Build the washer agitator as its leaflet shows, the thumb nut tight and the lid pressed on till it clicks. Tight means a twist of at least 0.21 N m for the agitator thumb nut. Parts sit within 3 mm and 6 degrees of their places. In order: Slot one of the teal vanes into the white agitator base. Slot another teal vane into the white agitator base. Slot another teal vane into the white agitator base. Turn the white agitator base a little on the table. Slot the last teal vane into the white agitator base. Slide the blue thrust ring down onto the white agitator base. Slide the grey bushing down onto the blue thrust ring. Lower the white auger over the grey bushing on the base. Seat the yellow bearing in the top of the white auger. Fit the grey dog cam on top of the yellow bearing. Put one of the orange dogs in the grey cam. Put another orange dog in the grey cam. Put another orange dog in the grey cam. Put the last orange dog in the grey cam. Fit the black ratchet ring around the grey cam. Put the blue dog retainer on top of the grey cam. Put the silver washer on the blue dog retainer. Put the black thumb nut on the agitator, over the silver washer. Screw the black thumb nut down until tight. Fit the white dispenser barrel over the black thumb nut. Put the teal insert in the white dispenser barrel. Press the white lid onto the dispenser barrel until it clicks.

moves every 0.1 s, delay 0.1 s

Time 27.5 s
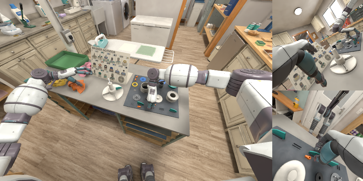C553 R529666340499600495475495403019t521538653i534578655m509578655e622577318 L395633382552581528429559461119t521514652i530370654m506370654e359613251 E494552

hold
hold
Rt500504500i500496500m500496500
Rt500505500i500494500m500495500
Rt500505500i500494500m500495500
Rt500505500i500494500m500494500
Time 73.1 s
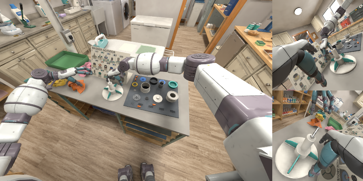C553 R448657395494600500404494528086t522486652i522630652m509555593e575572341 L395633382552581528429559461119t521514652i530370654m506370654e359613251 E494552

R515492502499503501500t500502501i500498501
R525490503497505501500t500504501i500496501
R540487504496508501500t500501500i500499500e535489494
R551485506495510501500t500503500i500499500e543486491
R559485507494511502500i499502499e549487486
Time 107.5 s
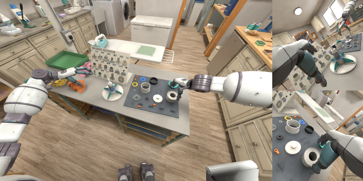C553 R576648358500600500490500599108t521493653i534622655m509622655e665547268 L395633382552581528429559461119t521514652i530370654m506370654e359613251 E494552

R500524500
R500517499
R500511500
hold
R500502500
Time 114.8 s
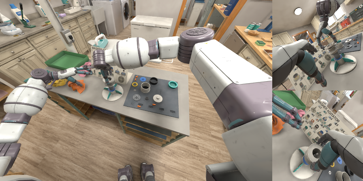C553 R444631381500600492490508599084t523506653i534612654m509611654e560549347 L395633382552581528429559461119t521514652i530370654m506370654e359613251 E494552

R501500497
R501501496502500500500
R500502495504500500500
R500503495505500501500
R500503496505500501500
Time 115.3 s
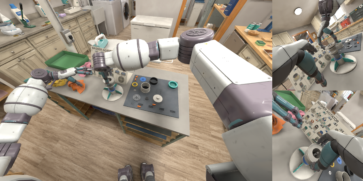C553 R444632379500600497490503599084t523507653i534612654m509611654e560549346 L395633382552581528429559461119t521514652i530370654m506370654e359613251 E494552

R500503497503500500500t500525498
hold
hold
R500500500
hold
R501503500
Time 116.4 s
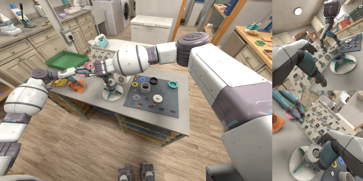C553 R444641379500600500490500599084t522507653i534612654m509611654e559554346 L395633382552581528429559461119t521514652i530370654m506370654e359613251 E494552

R500508500
R500506499
hold
R500501500
hold
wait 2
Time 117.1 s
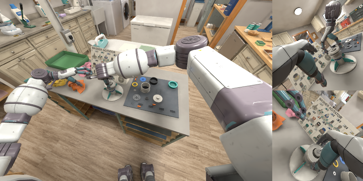C553 R444643379500600500490500599087t522505653i534612654m509612654e559556346 L395633382552581528429559461119t521514652i530370654m506370654e359613251 E494552

Rt500513500i499493500m500494500
R500500500t500499500i500499500m500499500
Ri500501500m500501500
hold
Rt501500500i500501500m500501500
Rt500499500i500501500m500501500
Rt500495500i500505500m500505500
Rt499490500i500507500m500509500
Ri500508500m500509500
Rt500495500i500504500m500504500
Ri499500500
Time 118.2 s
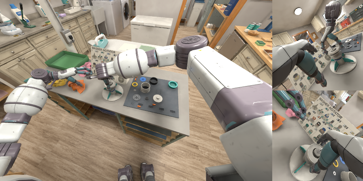C553 R444643379500600500490500599107t521495653i534622654m509622654e559556346 L395633382552581528429559461119t521514652i530370654m506370654e359613251 E494552

Rt500501500i500498500m500499500
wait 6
R500498500
R500495500
R500489500
R500483500
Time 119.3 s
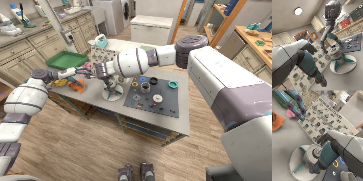C553 R444641379499600500490500599105t522495653i534620654m509621654e559554346 L395633382552581528429559461119t521514652i530370654m506370654e359613251 E494552

R502477500m500499500e503484501
R504473501e506481501
R509474504500501500500t500502500i500499500e510483501
R516482507500502500500t500506501i500497501m500498500e514489500
R523492511500503500500t500503500i500498500e519494499
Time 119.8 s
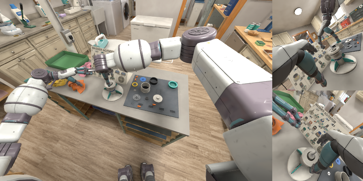C553 R448629381499600500491500600102t522497653i534619655m509620654e564547347 L395633382552581528429559461119t521514652i530370654m506370654e359614251 E494552

R528500514500504500500t500503500i500496500m500495500e522498497
R531509513499505499500t500504500i500496500m500495500e522503497
R532510514500505499500i500495500m500495500e523504496
R531511514500505500500t500505500i500495500m500495500e523504496
R531510514500504500500t500504500i500495500m500495500e523503495
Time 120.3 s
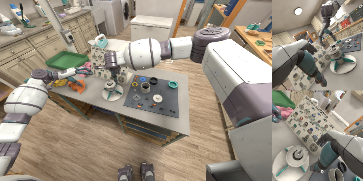C553 R463632388500600500499500600089t522503653i534613655m509613654e576548345 L395633382552581528429559461119t521514652i530370654m506370654e359613251 E494552

R531510514500504500500t500504500i500495500m500495500e522504495
R531510514500505500500t500504500i500495500m500495500e521503495
R531510514500505500500t500506500i500497500m500497500e520503495
R532510514500505500500t499500500i500499500m500499500e520504494
R531510514500504500500t500502500i500497500m500497500e520504494
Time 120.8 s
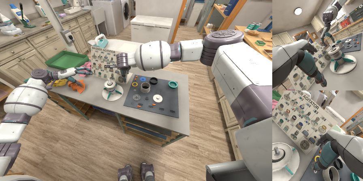C553 R480637395500600500508500600077t522509653i534607655m509607654e587549342 L395633382552581528429559461119t521514652i530370654m506370654e359613251 E494552

R531511514500504500500t500504500i500495500m500495500e519504494
R529514513500504499500t500504500i500495500e516506494
R526517512500504499500t500504500i500495500m500495500e512508494
R520523509500503500500t500504500i500496500m500495500e508510495
R513526505500502500500t500504500e504513497
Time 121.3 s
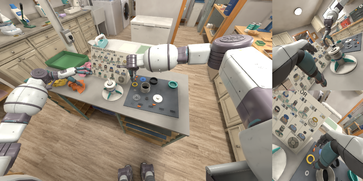C553 R494646402500600500514500599066t522514653i534600655m509600654e595553339 L395633382552581528429559461119t521514652i530370654m506370654e359613251 E494552

R506522502t500504500i500498500e500512499
R502514501t500505500i500497500m500498500e499507500
R500506500501500500500t499500500i500499500m501500500
Rt500501500
Rt500499500i500501500
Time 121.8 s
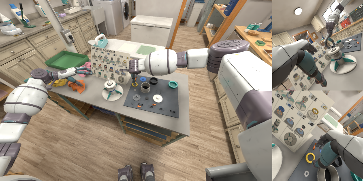C553 R496652402500600500515500599060t521518653i534597655m509598654e595556338 L395633382552581528429559461119t521514652i530370654m506370654e359613251 E494552

hold
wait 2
R499506500
R500513500
R500522500
R501526501e495513499
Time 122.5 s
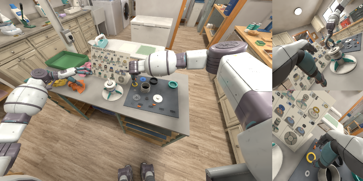C553 R496656402500600500515500599060t521517653i534598655m510598654e594560338 L395633382552581528429559461119t521514652i530370654m506370654e359613251 E494552

R501528501e494513499
R500524501e495512499
R500518500e496510499
R500511499
R500504500
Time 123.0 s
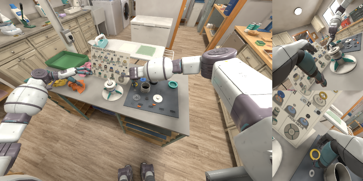C553 R496668402500600500515500599060t521517653i534598655m510598654e591565338 L395633382552581528429559461119t521514652i530370654m506370654e359613251 E494552

R500502500
hold
Rt500502500i500498500m499498500
Rt500505500i500495500m499495500
hold
Rt500505500i500495500m500495500
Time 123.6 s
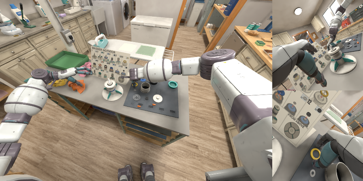C553 R496669403500600500515500599055t521520653i534595655m509595654e591566338 L395633382552581528429559461119t521514652i530370654m506370654e359613251 E494552

Rt500504500i500495500m500495500
Rt500504500i500495500m500495500
Rt500504500i500495500m500495500
Rt500504500i500495500m500495500
Rt500504500i500495500m500495500
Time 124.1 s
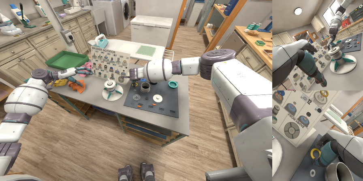C553 R496669403500600500515500599042t522526653i534588655m509588654e591566338 L395633382552581528429559461119t521514652i530370654m506370654e359613251 E494552

Rt500505500i500495500m501500500
Rt500505500i500495500m500501500
Rt500506500i500495500
Rt500506500i500494500
Rt500506500i500499500
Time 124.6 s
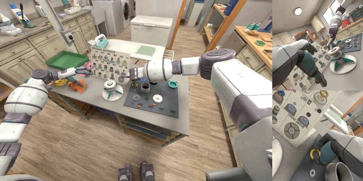C553 R496669403500600500515500599032t522532654i534581655m509587655e591566338 L395633382552581528429559461119t521514652i530370654m506370654e359614251 E494552

Rt500505499i499497499m500497499
Rt501514496i499493498m500493498
Rt502522493i498488496m500490496
Rt503524492i498487496m500489496
Rt503524493
